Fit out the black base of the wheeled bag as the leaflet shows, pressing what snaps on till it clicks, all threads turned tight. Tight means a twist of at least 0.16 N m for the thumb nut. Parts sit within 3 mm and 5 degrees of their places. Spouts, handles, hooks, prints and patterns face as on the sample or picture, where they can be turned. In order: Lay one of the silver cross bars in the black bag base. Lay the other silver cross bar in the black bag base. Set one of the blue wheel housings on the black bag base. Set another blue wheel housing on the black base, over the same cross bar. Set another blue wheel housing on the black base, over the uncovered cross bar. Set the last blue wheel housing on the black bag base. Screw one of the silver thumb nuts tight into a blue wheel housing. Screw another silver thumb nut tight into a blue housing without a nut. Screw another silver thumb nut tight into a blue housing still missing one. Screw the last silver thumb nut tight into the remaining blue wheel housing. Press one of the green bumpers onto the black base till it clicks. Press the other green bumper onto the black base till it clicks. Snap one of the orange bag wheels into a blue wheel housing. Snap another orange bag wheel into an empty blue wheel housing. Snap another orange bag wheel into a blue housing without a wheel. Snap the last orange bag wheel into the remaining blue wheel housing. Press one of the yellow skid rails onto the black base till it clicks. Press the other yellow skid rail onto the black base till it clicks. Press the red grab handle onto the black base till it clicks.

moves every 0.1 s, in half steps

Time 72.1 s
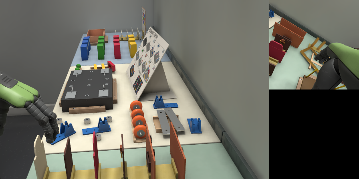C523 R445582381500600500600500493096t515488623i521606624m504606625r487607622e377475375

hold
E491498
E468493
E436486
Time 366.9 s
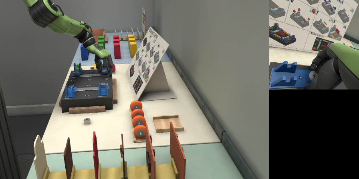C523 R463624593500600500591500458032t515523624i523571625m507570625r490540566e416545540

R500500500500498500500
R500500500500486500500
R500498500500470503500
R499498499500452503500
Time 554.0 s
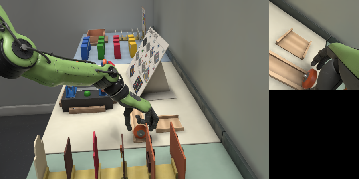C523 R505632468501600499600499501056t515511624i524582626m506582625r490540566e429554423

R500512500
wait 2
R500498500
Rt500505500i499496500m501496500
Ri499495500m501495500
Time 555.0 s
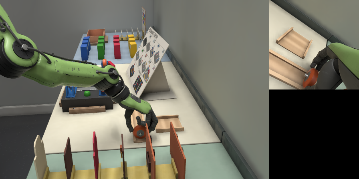C523 R505634468500600500600500501044t515516624i524575626m506575625r490540566e429554424

Rt500502500i500499500
Rt501507499i500498499m500498499r500500499
Rt501512499i499496499m500495499r500500497
Rt501510499
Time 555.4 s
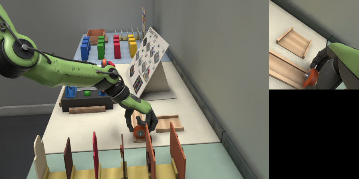C523 R505634468500600500600500501042t515518624i524574625m506575625r490540564e429554424

Rt500510499i499494499m500494499r500500497
Rr500500497
hold
R500498500r500500497
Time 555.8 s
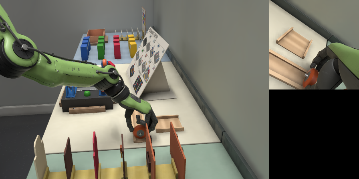C523 R505634468500600500600500501041t515518624i524574625m506574625r490540561e429554424

R500486500501502498500
R500470504501504498500r500501497
R496452523506522501500
R488440544512542507500
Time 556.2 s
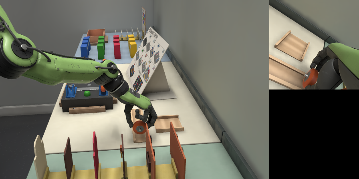C523 R505628470500600501600500494041t515518624i524574625m506574625r490541557e429553423

R482434561517554510500r499501499
R477436566519560511500
R475434562519562511500
R472430555517562510500
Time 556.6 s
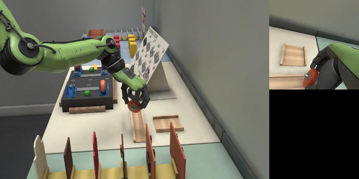C523 R500614483497599516588510453041t515518624i524574625m506574625r489542556e431554431

R466428549514560511500
R465430542511556509500
R473446530508542507500
R483466518504526505500
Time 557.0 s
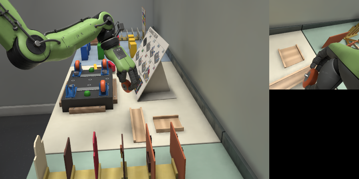C523 R494600492500597525562520424041t515518624i524574625m506574625r489542556e432554441

R492484509501512503500
hold
R499500502500500500500
hold
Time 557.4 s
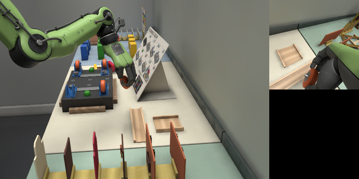C523 R493598493500597526558521421041t515518624i524574625m506574625r489542556e432554443

B499500501
B491500504
B476500511
B460499518
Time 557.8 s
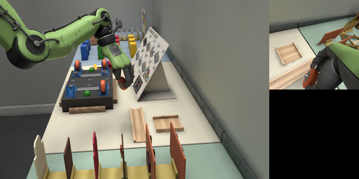C523 R489599492499597525560521422041t515518624i524574625m506574625r489542556e430554440

B451499522
B450499521
B456499518
B470500513
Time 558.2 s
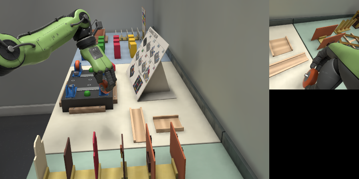C523 R475597482498596526564521426041t515518624i524574625m506574625r489542556e420554428

B487500507
B499500512
B502500528
B501500546
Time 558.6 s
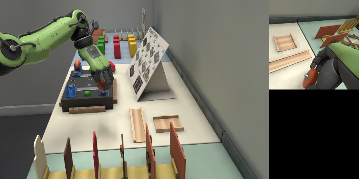C523 R473598487497597526567521429041t515518624i524574625m506574625r489542556e418554430

B500500556
R496496499 B500500556
R497498500500500500500 B500500548
B500500533
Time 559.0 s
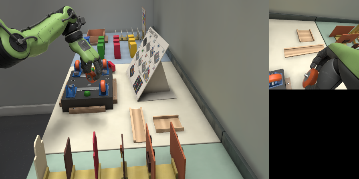C523 R460598512492597525578521442041t515518624i524574625m506574625r489542556e417554444

R501502499
R502500496
hold
hold
